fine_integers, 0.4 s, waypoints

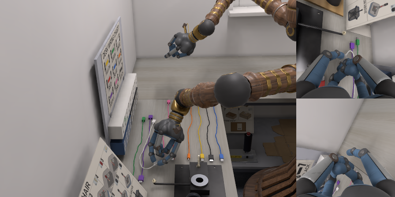R 734 -319 242, 73 -27 -63, -59 22 -78, 0, tips 0 21 144, 17 0 179, 0 -23 110, -17 0 179. L 708 365 53, 36 59 -72, 37 62 69, 0, tips 0 -21 143, 15 -4 177, 0 23 110, -16 -4 177. Base. Camera 508 1443 962, 17 -85 -49, -98 -17 -6
73371,-31851,24230,-14061,20200,-9648,0,0,2057,14425,1735,2,17916,1,-2296,11020,-1736,3,17916,70811,36532,5333,7385,26410,10640,0,0,-2076,14270,1543,-354,17677,-1,2256,11031,-1570,-385,17702,0,0,0

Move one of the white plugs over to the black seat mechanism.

73387,-31863,24207,-14062,20197,-9646,0,0,3392,12185,1724,2,17917,1,-2549,11338,-1724,3,17917,70584,37349,5112,3895,27992,11216,0,0,-3388,12169,210,-338,16896,-1,2561,11303,-173,-338,16899,9,-5,1
